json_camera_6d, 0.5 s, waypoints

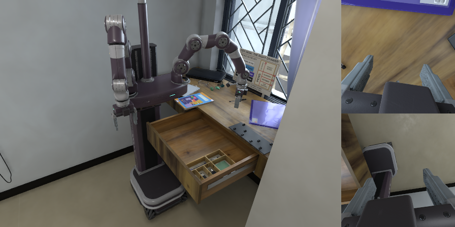R -235 58 1090, 1 85 53, -86 27 -43, 94. L 480 -74 1479, 0 85 53, -44 47 -76, 94. Base. Camera 1696, -1 -84 -54
{"right": {"position": [-0.235, 0.058, 1.090], "rotation": [0.506, 0.452, -0.735, -0.863, 0.272, -0.426], "gripper": 0.094}, "left": {"position": [0.480, -0.074, 1.479], "rotation": [0.896, 0.235, -0.378, -0.445, 0.470, -0.762], "gripper": 0.094}, "base": [0.000, 0.000, 0.000]}

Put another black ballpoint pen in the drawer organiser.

{"right": {"position": [-0.235, 0.057, 1.091], "rotation": [0.506, 0.453, -0.734, -0.863, 0.272, -0.426], "gripper": 0.094}, "left": {"position": [0.511, -0.160, 1.611], "rotation": [0.983, -0.100, 0.154, 0.184, 0.523, -0.832], "gripper": 0.094}, "base": [0.000, 0.000, 0.000]}
